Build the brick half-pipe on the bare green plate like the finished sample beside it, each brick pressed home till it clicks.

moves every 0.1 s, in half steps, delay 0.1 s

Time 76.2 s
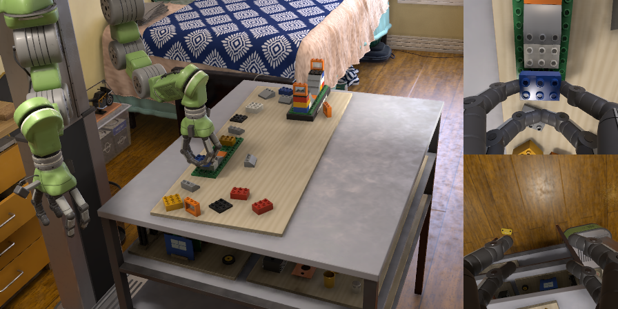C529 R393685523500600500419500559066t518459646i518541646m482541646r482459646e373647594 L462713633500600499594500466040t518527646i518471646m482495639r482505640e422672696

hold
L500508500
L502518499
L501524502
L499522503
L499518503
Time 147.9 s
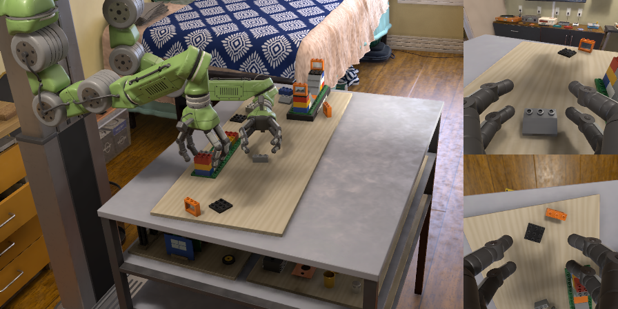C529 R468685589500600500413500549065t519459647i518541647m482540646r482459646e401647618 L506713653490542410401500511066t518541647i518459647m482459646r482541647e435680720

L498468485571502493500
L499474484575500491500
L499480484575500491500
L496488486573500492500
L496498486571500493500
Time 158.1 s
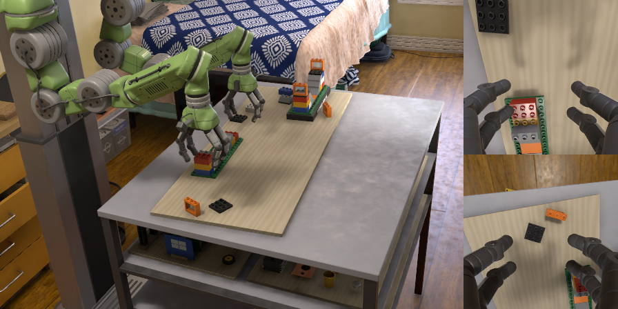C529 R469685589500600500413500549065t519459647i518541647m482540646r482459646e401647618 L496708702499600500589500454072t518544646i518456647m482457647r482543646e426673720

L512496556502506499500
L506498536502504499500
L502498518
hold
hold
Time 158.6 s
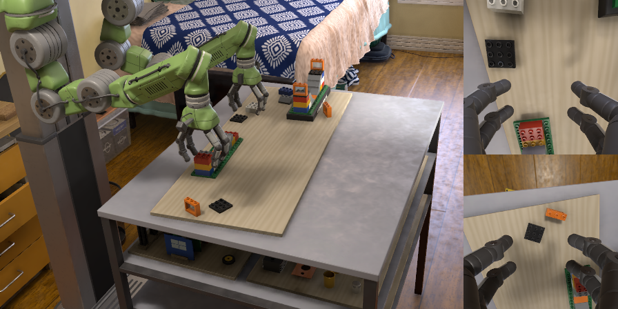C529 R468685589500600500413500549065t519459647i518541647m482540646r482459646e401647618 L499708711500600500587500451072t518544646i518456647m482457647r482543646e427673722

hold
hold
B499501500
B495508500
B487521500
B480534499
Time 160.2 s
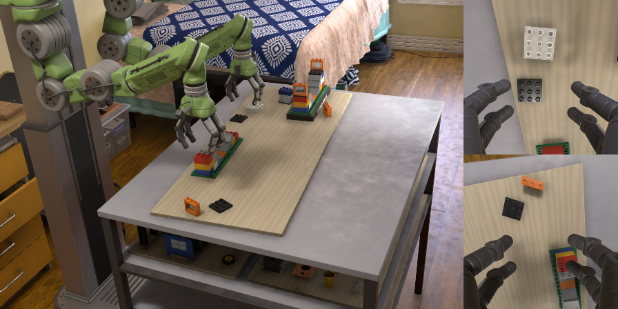C529 R466686610500600501413500549065t519459647i518541647m482540646r482459646e398647642 L496708733500600501587500451072t518544646i518456647m482457647r482543646e425673745

hold
hold
L500500493
hold
L502500506
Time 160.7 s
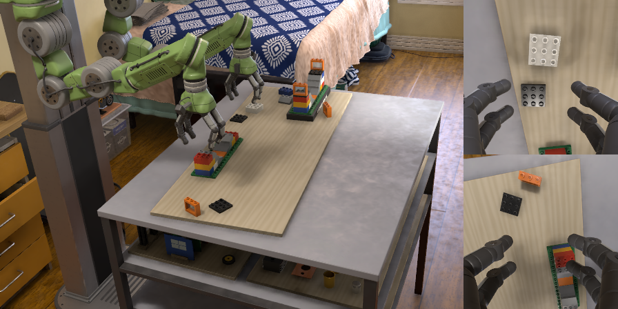C529 R466686612500600500413500549065t519459647i518541647m482540646r482459646e398647642 L496708735500600500587500451072t518544646i518456647m482457647r482543646e425673745

L507506519500502500500
L516512533500504500500e518504505
L523518540500506500500e520502509
L525520539e518502510
L522522536500504500500
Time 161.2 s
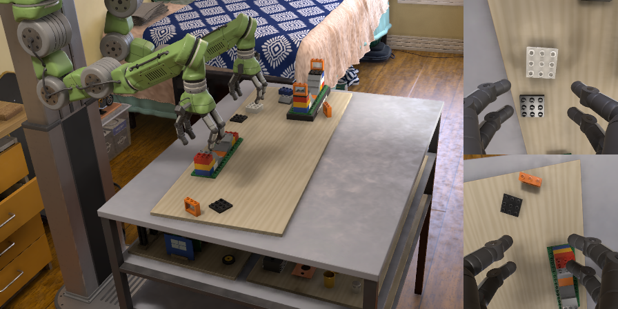C529 R466685612500600500413500549065t519459647i518541647m482540646r482459646e398647642 L500711741499600500586501448072t518544646i518456647m482457647r482543646e428674747

L514520526502504499500
L507518515
L502510506
L498504501
hold
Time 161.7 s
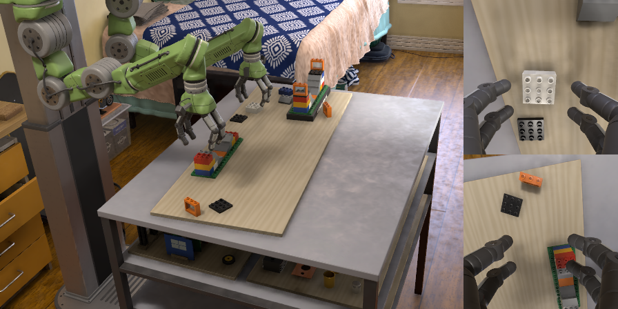C529 R466685612500600500413500549065t519459647i518541647m482540646r482459646e398647642 L504716746500600501585501447072t518544646i518456647m482457647r482543646e430677748

hold
L497518502497500499500t500499500m500501499r500499500
L497534507497502499500t500493500i500506499m500506499r500493500
L496532505t500488500i500512500m500512500r500488500
L498518501t500488500i500512500m500512500r500488500
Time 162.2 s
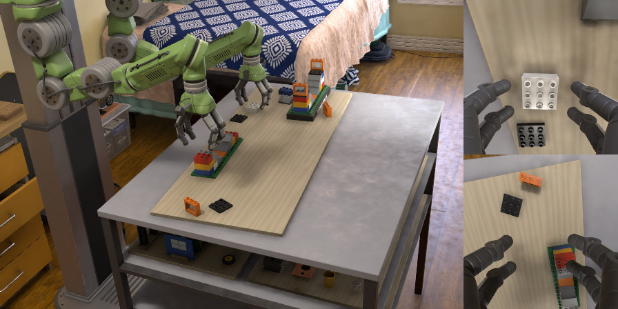C529 R466685612500600500413500549065t519459647i518541647m482540646r482459646e398647642 L504721747500600500584500446066t518540646i518458647m482460646r482540646e429680748

Lt500488500i500512500m500512500r500488500
Lt500488500i500512500m500512500r500488500
Lt500496500i500505500m500504500r500496500
Lt500488496i500520494m500521494r500480494
Lt500474489i500539483m500539482r500462483
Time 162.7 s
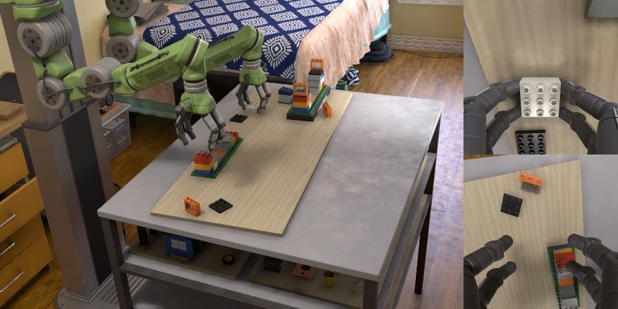C529 R466685612500600500413500549065t519459647i518541647m482540646r482459646e398647642 L504722747500600500584500446044t518529647i518469647m482470647r482530647e429681748

Lt500464482i500551471m500551470r500450471
Li500549473m500550472r500451472
Lr500452473
Lt500466484
hold
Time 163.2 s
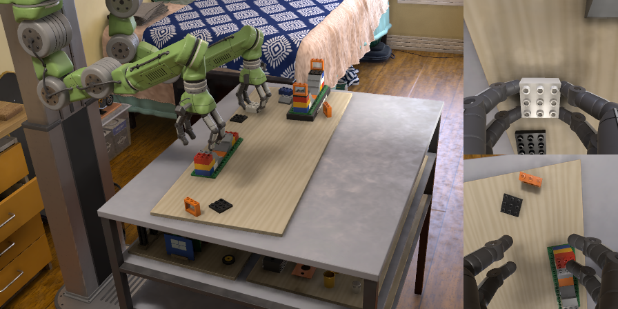C529 R466685612500600500413500549065t519459647i518541647m482540646r482459646e398647642 L504722747500600500584500446040t519527646i518471646m482471646r482528646e429681748

L497494499
L495478492500498500500
L489462479
L480462449500494500500
L469472420500492500500
L459478398500490500500
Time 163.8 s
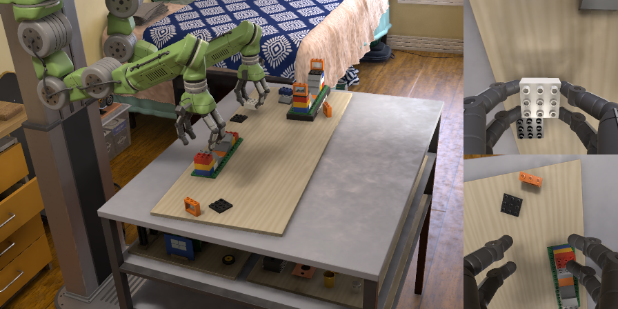C529 R466685612500600500413500549065t519459647i518541647m482540646r482459646e398647642 L501716739500600500586500449040t519527646i518471646m482471646r482528646e427676746

L456478386500488500500
L456476381498486501500
L456476381498488501500
L454478382498488501500
L455478384498488501500
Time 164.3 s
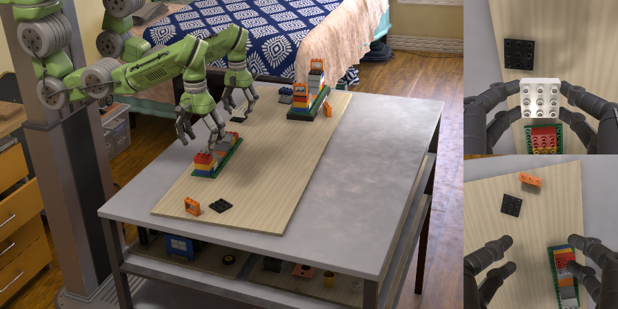C529 R466685612500600500413500549065t519459647i518541647m482540646r482459646e398647642 L489710709501600501591500458040t519527646i518471646m482471646r482528646e422670738

L461482401498490501500
L470488422498492501500
L481500451498494501500
L489510476
L496508493
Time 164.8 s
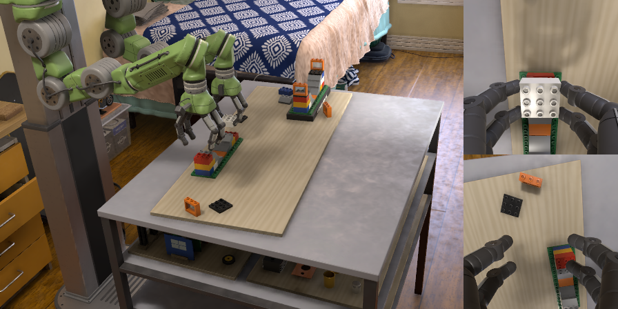C529 R466685612500600500413500549065t519459647i518541647m482540646r482459646e398647642 L481708688500600501594500465040t519527646i518471646m482471646r482528646e422667732

L497500499497500499500
hold
hold
hold
R498498501
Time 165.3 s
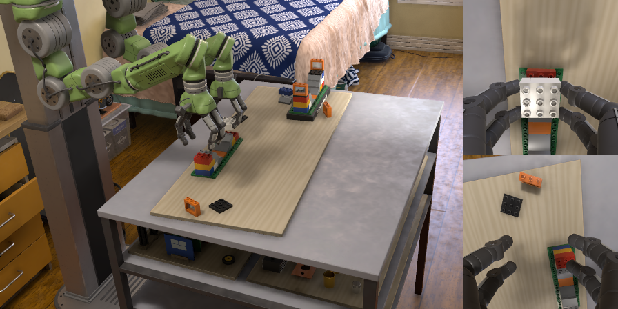C529 R466685612500600500413500549065t519459647i518541647m482540646r482459646e398647642 L481708688500600500594500465040t519527646i518471646m482471646r482528646e422667733

L501504502
L501514502
L499522503
L498524501
L497522499
L497516499
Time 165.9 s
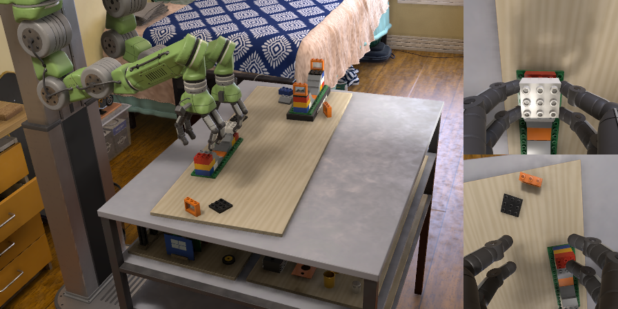C529 R466685612500600500413500549065t519459647i518541647m482540646r482459646e398647642 L482713688500600500594500465040t519527646i518471646m482471646r482528646e422670733

L497510499
L498506501
L497504502
L496504500
hold
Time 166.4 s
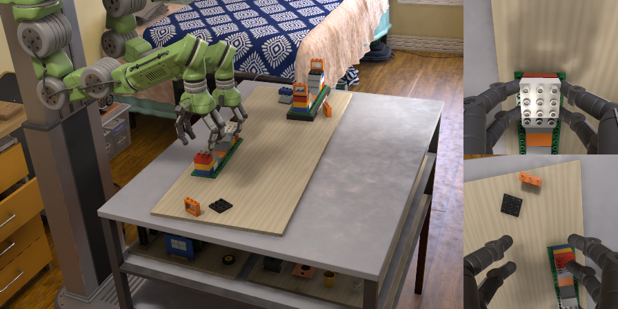C529 R466685612500600500413500549065t519459647i518541647m482540646r482459646e398647642 L481715687500600499594500465040t519527646i518471646m482471646r482528646e421671733

L499502498
L500504500500500500500
L500506500
L498512501
L497518502501500502500
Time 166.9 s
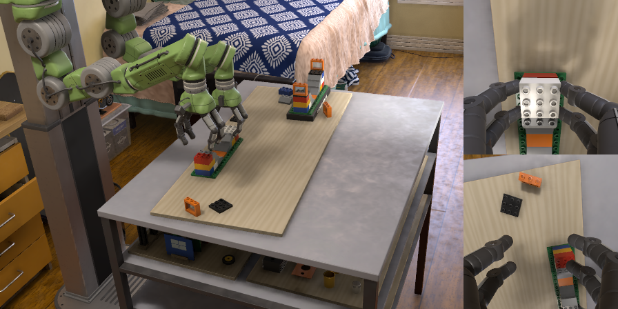C529 R465685612500600500413500549065t519459647i518541647m482540646r482459646e398647642 L481716687500600500594499465040t519527646i518471646m482471646r482528646e422671733

L497524502
L495530503502498503500
L493530504502498503500
L493536504
L493540504502500503500
